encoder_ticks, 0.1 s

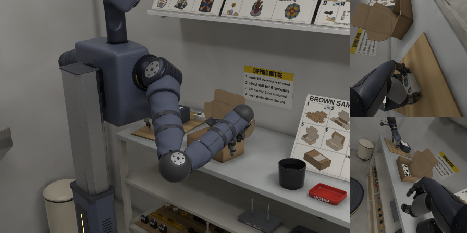R joints -41 42 40 134 89 -73 -49, 291 -320 162, 9 11 -99, 57 81 14, 12, tips 16 28 125, 15 66 125, 7 44 74, -10 40 66, -21 39 60. L joints 23 77 -69 116 5 -21 19, 426 316 27, 43 25 -87, -51 86 0, 56, tips 15 -9 124, 23 -79 125, 6 -81 125, -10 -41 66, -22 -39 59. Torso joints 841. Base. Camera -806 -1396 878, 58 73 -36, 77 -63 -4
1577,2524,2502,3572,3066,1213,1494,12,16,28,125,15,66,125,7,44,74,-10,40,66,-21,39,60,2313,2920,1262,3372,2108,1812,2261,56,15,-9,124,23,-79,125,6,-81,125,-10,-41,66,-22,-39,59,841,0,0,2048

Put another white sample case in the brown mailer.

1577,2525,2501,3572,3066,1213,1495,13,15,28,125,15,66,125,7,44,74,-10,40,66,-21,39,60,2273,2922,1279,3401,2054,1789,2300,39,16,-27,123,23,-75,125,6,-73,124,-10,-41,63,-21,-40,57,841,0,0,2048
